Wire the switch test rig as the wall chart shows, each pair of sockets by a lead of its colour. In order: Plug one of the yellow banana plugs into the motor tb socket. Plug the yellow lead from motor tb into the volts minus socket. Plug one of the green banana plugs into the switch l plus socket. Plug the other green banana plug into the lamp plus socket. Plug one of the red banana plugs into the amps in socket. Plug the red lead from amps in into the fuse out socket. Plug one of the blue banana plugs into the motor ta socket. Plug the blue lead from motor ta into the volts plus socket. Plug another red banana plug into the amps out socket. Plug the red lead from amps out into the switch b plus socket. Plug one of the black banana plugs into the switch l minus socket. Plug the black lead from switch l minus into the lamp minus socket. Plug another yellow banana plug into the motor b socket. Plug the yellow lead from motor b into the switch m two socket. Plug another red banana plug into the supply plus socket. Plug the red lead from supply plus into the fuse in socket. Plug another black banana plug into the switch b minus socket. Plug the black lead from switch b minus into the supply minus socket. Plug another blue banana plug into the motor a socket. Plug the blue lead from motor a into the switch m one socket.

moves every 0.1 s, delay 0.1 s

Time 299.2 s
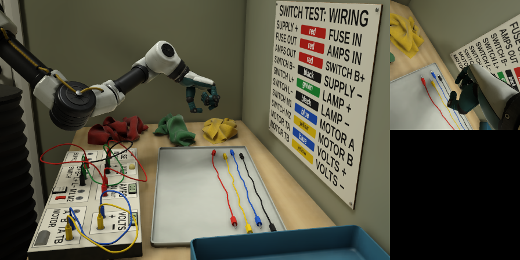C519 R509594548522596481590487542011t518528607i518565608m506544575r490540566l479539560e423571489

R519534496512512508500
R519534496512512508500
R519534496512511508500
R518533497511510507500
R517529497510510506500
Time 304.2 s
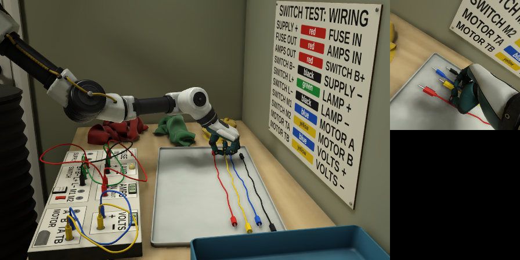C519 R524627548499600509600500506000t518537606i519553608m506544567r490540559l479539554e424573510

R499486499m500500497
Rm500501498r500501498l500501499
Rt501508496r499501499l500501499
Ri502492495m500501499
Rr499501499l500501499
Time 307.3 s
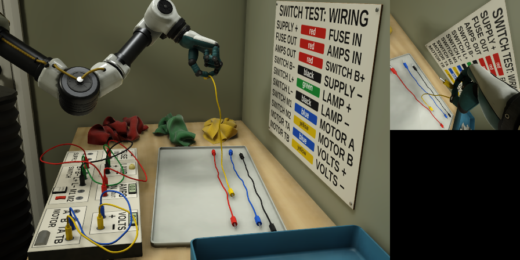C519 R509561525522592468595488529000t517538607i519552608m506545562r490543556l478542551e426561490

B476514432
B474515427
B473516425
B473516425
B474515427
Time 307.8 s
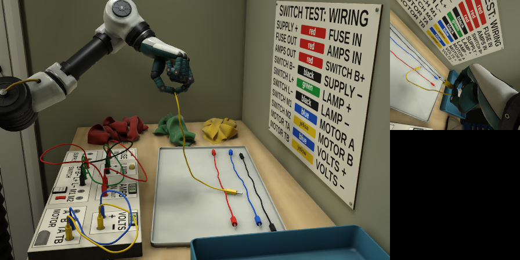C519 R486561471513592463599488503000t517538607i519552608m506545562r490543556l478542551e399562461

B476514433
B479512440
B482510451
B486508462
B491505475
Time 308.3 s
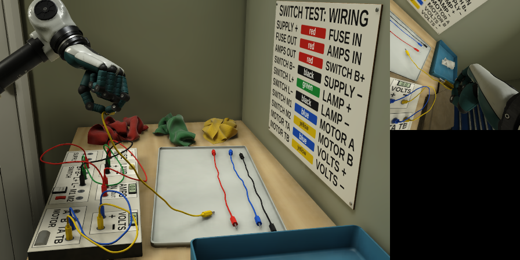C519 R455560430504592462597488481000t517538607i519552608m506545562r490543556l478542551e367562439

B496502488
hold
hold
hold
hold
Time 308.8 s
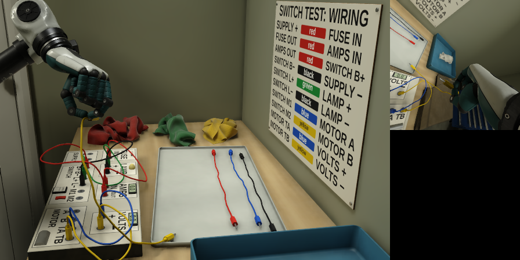C519 R451561425503592461597488478000t517538607i519551608m506545562r490543556l478542551e360562436

hold
hold
hold
hold
R504495510498497500500
R509491520495494499500
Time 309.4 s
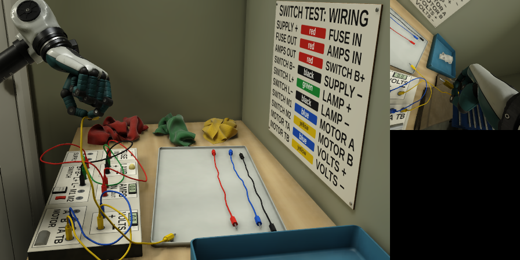C519 R451561425503592461597488478000t517538607i519551608m506545562r490543556l478542551e360562436

R515487534491490499500
R520484544488488499500
R523482549487486499500
R524481549487486499500
R524482548487486499500
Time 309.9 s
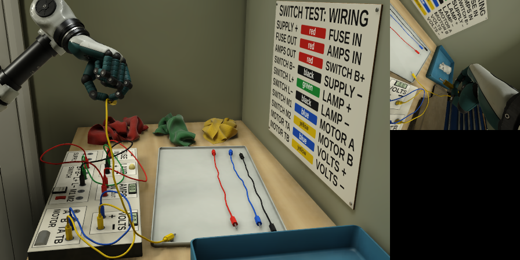C519 R460555441511585449599485497000t517538607i519551608m506545562r490543556l478542551e370567458

R523482548487486499500
R522482548487485499500
R523481548487485498500
R523482548487485498500
R523482548487485499500
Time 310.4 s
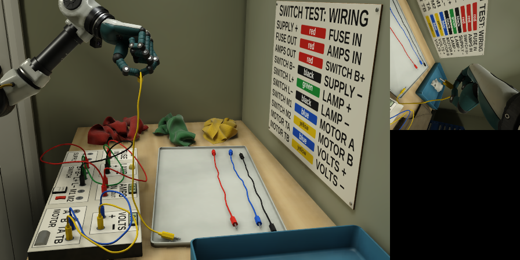C519 R473546465527572436596486525000t517538607i519551608m506545562r490543556l478542551e377563484

R523482548487485499500
R523482548487485498500
R522482548487486498500
R521483546488486499500
R517486535489487499500
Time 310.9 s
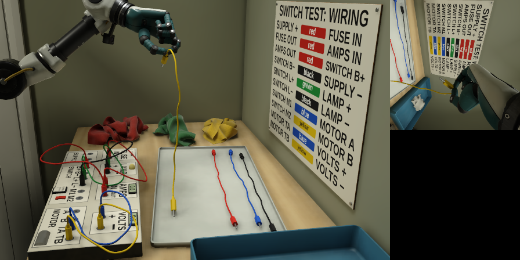C519 R486537489545556430586493550000t517538607i519552608m506545562r490543556l478542551e380554502

R510491520491489499500
R501497499494493499500
R492502481497496499500
R486507466
R482510460
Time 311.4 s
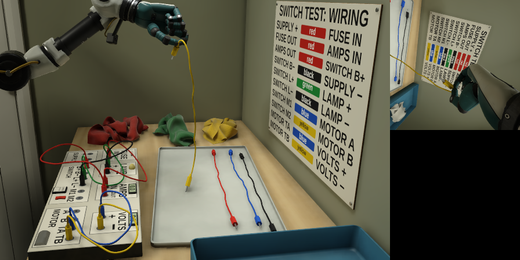C519 R490534495556546431577500563000t517538607i519552608m506545562r490543556l478542551e380552504

R480511457500499500500
R480511456
R480511456
R480513457
R479517459
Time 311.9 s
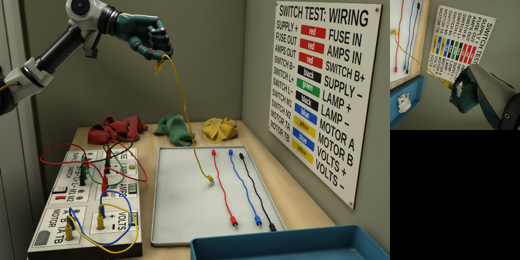C519 R482540474558545432576500565000t517538607i519552608m506545562r490543556l478542551e376565486

R478520462
R478525466
R477530469
R476535472
R475538474
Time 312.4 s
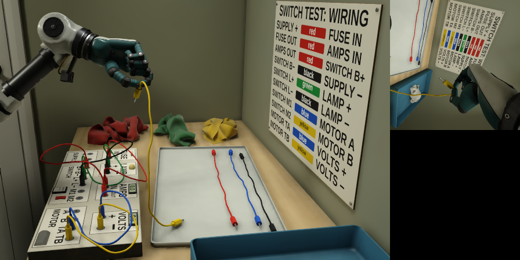C519 R471553455558546432576500565000t517538607i519552609m506545562r490543556l478542551e364575460

R474541476
R474541476
R475542477
R475542477
R475542478
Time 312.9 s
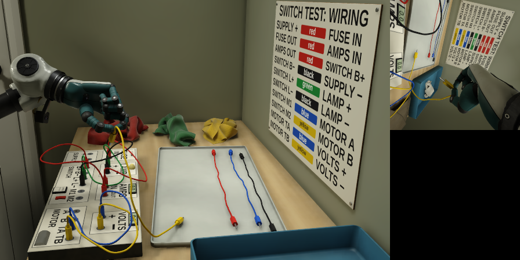C519 R459574442557546432576500564000t517538607i519552609m506545562r490543556l478542551e343576436

R475541479
R477541485
R480539493
R483537502
R485532507
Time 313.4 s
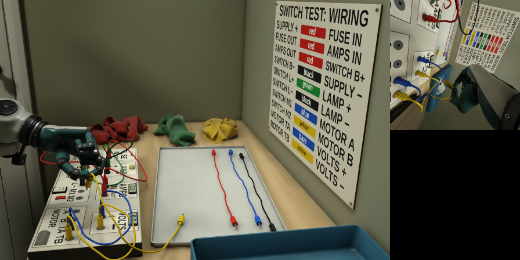C519 R448595433557546432576500565000t517538607i519552609m506545562r490543556l478542551e327572424

R489524509
R493515506
R497506503
hold
R500499501
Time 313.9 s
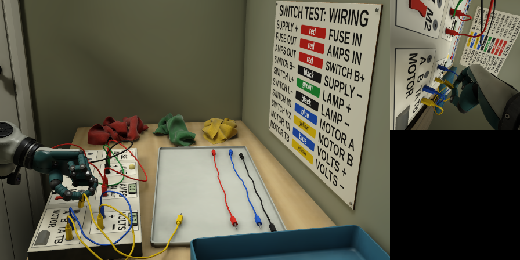C519 R443606436557546432576500564000t517538607i519552609m506545562r490543556l478542551e322578429

hold
hold
hold
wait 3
R495503503496501497500
R491508504493501494500
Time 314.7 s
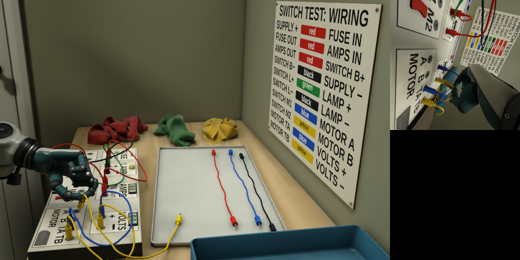C519 R443606436557545432577500564000t517538607i519552609m506545562r490543556l478542551e322579429

R489511505492500494500
R492509504494500495500
R495508503497500497500
R498506502
R500504501
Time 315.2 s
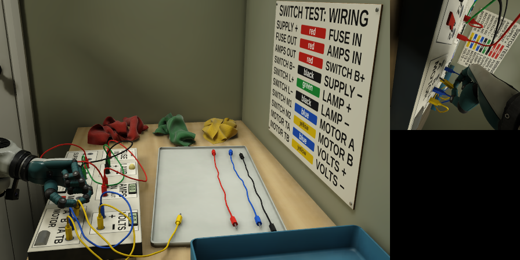C519 R439611437560534428577500564000t517538607i519552609m506545562r490543556l478542551e318583433

R500502501
R498501502502500502500
R496498504504500504500
R496496506505500505500
R495497507506500505500
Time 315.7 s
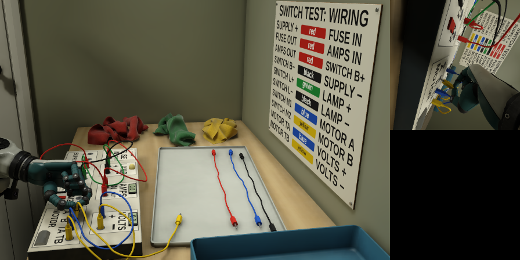C519 R438612438559538429577500564000t517538607i519552609m506545562r490543556l478542551e317583433

R495498507506500505500
R495499507506500505500
R495500506506500505500
R496501506505501505500
R497501504504501503500
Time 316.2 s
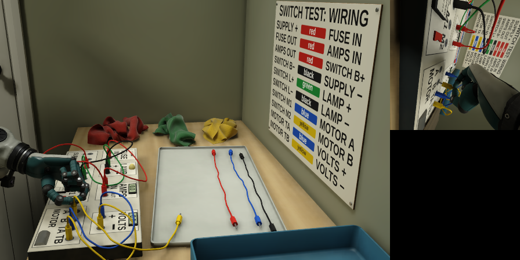C519 R436612441556550434577500564000t516538607i519552609m506545562r490543556l478542551e317582431

hold
hold
hold
R500504500t504516490i504485488
R499507500i504484488
R499509500t504517490
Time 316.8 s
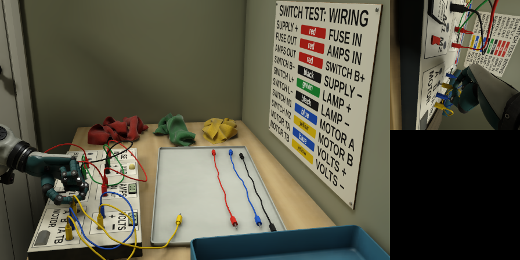C519 R436612441554552434577500564000t516538607i519553609m506545562r490543556l478542551e317582431

R499509499
R499511498500500501500
R498512497
R498513497
R499513496
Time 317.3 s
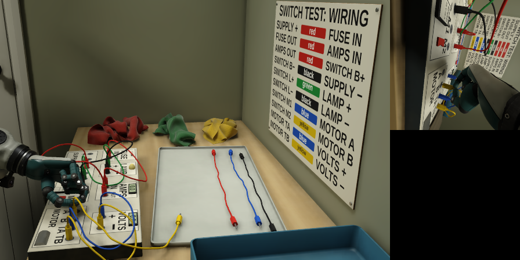C519 R435614442555552435576499565000t514538607i519553609m506545562r490543556l478542551e317582432

R500509498
hold
hold
R501503498
R502499499500500500500t505511494i503490492m500500502r500499502l500499501
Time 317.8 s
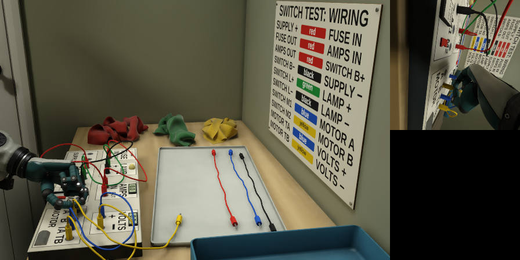C519 R435615441555552435576499565000t514538607i519553609m506545562r490543556l478542551e316583433

R502498500t504500498i500502497m500499507r500499504l501498505
R500497501499500499500t503492501i499511498m500500507r500497507l501498508
R496493507t503490501i499513500m500499509r500498507
R490488513t501491501i499510501r500499505l500499504
R486480518t500497500i499503501
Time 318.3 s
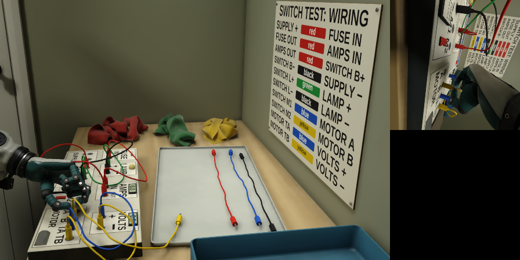C519 R435615442555552435576499564006t517532607i518562607m506544570r490540563l479540558e316582432

R485473518r500500502
R488462515i500499500
R493455511501501501500
R502455506504503502500
R510462502508505503500
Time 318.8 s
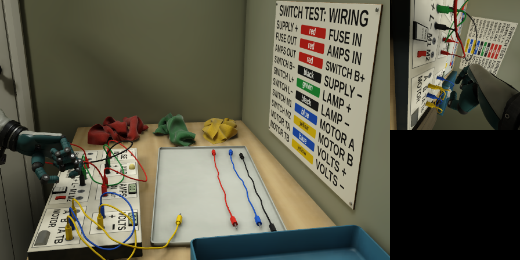C519 R429600449555552435577499564011t517528607i518565608m506543574r490540566l478539559e315579428

R518471498512508504500
R523476496514509505500
R526478495515510505500
R526478495516510505500
R525480495516510505500
